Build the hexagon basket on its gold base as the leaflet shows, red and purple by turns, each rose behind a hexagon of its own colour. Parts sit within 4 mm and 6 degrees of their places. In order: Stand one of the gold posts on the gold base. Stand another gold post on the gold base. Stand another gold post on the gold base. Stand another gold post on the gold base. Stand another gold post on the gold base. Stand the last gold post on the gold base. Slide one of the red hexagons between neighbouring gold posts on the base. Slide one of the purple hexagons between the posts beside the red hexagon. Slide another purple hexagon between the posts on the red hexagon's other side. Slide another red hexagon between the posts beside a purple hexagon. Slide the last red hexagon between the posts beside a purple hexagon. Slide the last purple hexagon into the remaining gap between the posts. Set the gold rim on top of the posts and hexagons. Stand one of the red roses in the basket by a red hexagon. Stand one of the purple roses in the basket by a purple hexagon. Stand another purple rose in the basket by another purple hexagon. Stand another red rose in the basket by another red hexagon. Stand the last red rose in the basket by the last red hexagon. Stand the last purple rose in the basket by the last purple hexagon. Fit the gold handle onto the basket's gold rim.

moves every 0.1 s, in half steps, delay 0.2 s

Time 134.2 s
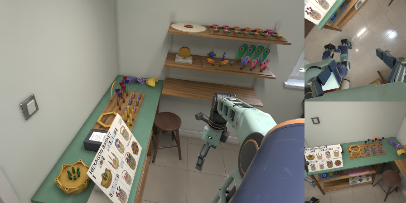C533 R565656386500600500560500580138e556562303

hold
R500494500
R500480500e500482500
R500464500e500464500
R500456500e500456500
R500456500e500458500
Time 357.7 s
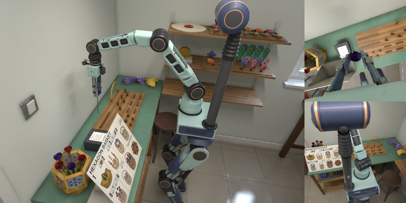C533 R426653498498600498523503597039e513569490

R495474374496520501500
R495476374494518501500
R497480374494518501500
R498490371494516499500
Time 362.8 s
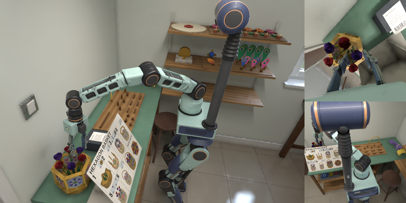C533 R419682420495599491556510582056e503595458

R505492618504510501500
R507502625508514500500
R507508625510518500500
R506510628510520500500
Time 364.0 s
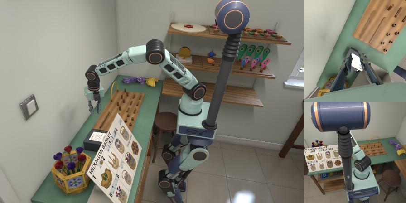C533 R423683498492599513585500553026e508578477

R505508624515528503500
R505508626515530503500
R505510628513530503500
R507508625513528503500
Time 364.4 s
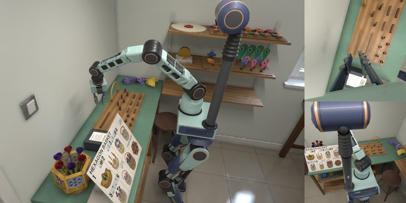C533 R424685526495597525594497533026e503581482

R507508627513526503500
R507508623513526503500
R507508627513526503500
R507508625513524503500
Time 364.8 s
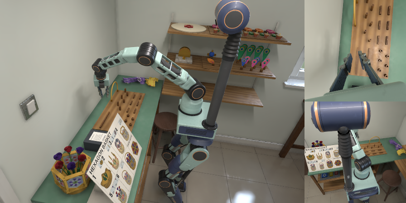C533 R426687553499594534599497512026e497587490

R505508626511522502500
R505508624511520502500
R507508625511518502500
R507508623509514504500
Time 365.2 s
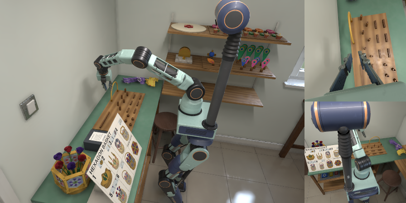C533 R427689581505591541600497494026e490597502

R506508613507512503500
R505508597505508503500
R503510579
R502512563502500502500
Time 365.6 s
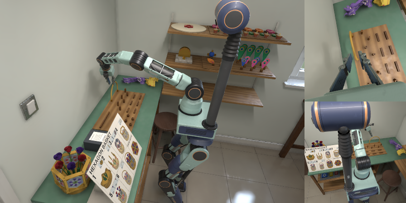C533 R428691605508589545599499484026e487608519

R501516541
R500518520
R502510510
R501504504
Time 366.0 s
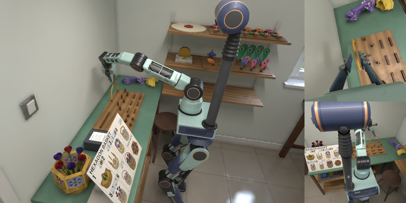C533 R428694615508589545599500484026e487613527

hold
hold
hold
hold
